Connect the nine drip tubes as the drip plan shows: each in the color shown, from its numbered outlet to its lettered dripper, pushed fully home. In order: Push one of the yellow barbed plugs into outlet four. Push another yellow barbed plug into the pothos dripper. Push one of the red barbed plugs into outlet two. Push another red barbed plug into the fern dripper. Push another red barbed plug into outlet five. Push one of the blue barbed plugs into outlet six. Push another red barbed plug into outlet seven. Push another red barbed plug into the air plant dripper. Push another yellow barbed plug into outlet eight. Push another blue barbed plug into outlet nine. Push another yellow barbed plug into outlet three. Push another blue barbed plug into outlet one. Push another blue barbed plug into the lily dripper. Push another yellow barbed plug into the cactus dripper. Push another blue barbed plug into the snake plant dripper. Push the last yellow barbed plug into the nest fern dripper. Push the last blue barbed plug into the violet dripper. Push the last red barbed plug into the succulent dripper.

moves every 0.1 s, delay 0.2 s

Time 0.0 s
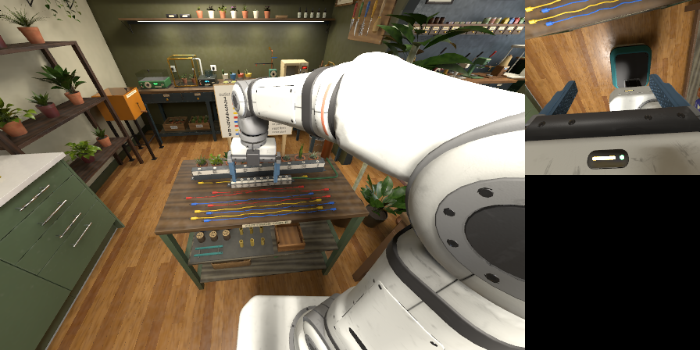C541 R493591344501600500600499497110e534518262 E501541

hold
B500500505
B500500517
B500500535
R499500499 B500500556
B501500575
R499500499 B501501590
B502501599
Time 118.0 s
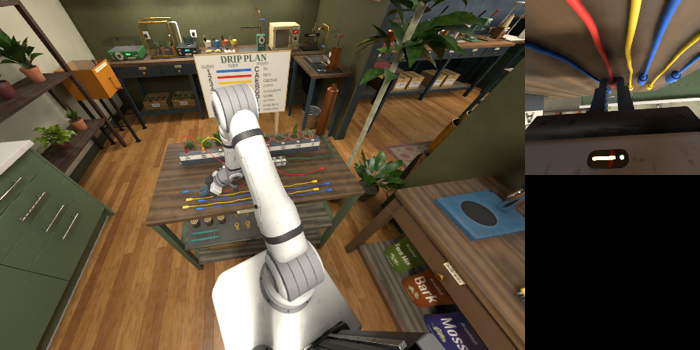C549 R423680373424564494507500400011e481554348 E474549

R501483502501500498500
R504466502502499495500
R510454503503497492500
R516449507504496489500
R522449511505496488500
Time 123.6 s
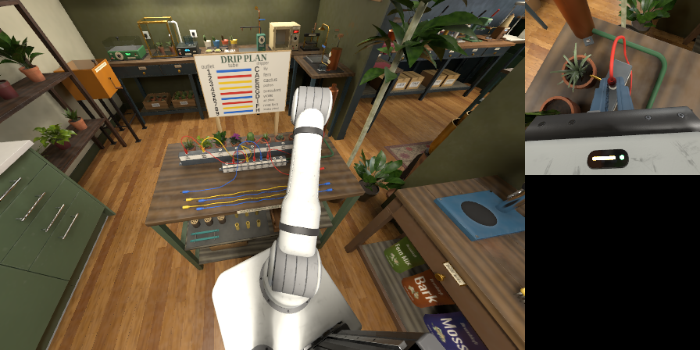C549 R573659456551576539561500420011e530560358 E474549

R500517500
R500518500
hold
hold
R499507499
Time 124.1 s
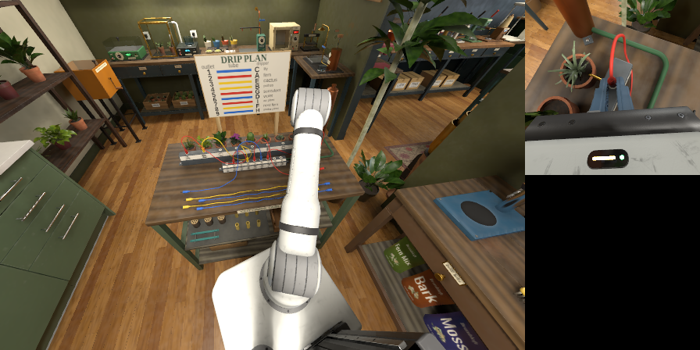C549 R573661456552575540560501420011e530561359 E474549

R499502499
R499501499
hold
hold
R499501498499500501510
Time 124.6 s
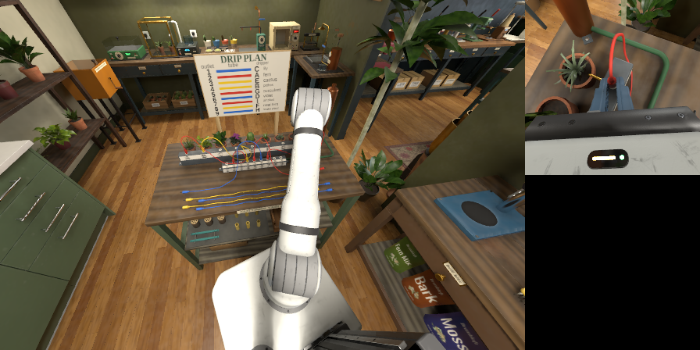C549 R573661456552576539560500420011e530561358 E474549

R499501498499500501509
hold
hold
R500499500
hold
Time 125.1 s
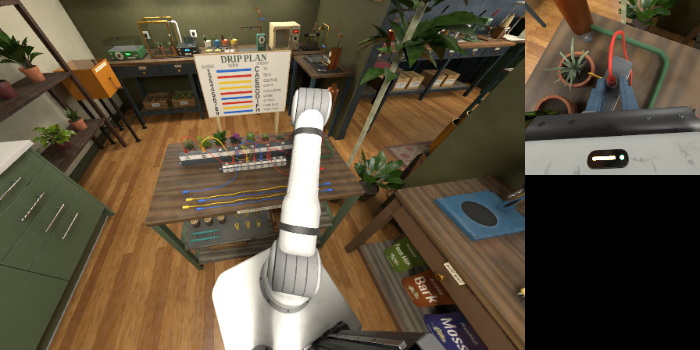C549 R573661455551577539561500420020e530561358 E474549

hold
R500500500
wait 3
R495489496
R490479492499499499500
R487472489496495498500
R489474489491491496500
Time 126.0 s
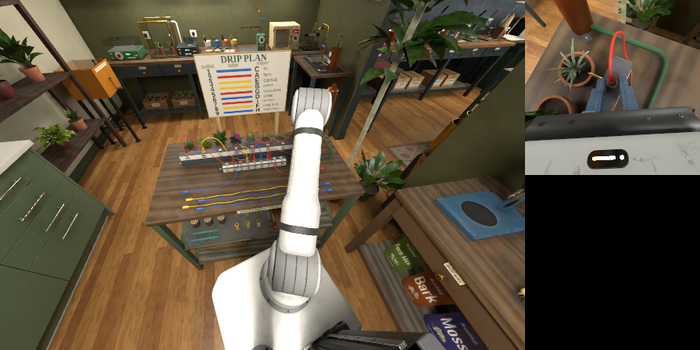C549 R572659454551577539561500420020e528558356 E474549

R492475491488488495500
R493476491487487494500
R494476490487486494500
R495475490487486494500
R497475490487486495500
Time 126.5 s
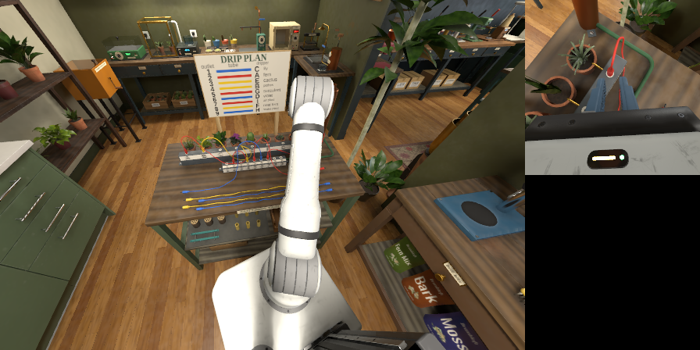C549 R567646450551579535573482434020e526549350 E474549

R498477488486486495500
R498479485487486494500
R496483481487487494500
R495486478487487494500
R495489476486486494500
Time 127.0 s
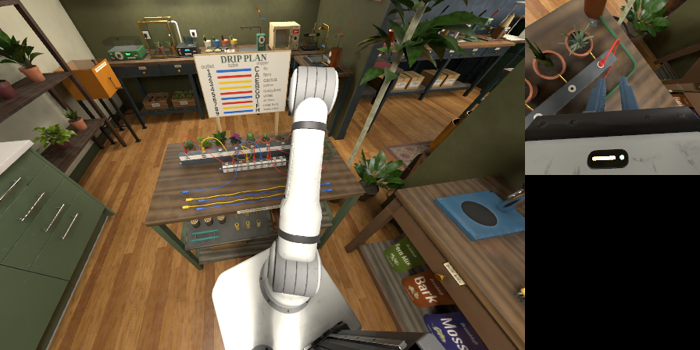C549 R565634443551581529584462460020e524542343 E474549

R496492476487486494500
R495493475487487494500
R495495474487487494500
R494496474486486494500
R495497474486486495500
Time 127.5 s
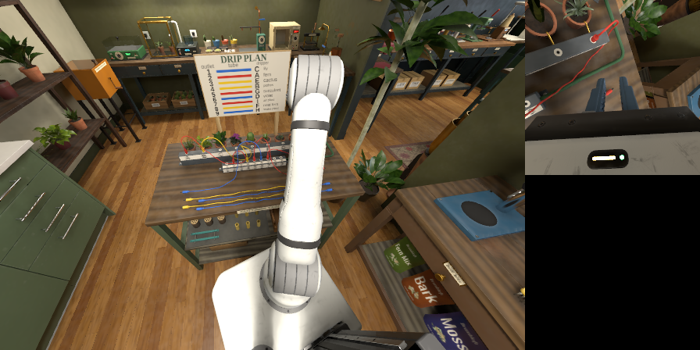C549 R563629431553582522585448491020e522536336 E474549

R495498474487487495500
R495499474487487494500
R495500474487486494500
R495502474487486494500
R495503475487487494500
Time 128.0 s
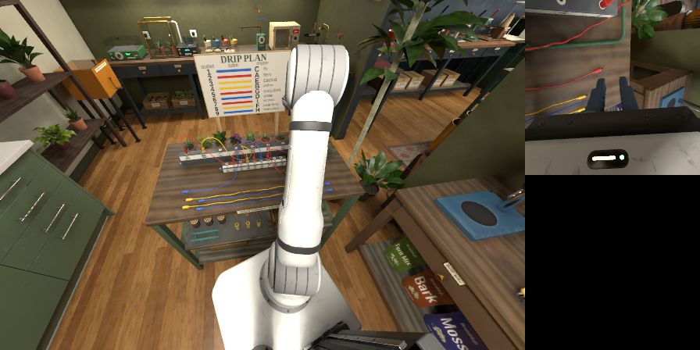C549 R560628418556581516577441525020e520531329 E474549

R495506475486487494500
R495508476486487495500
R495512477487486495500
R496514479487486494500
R496517481487486494500
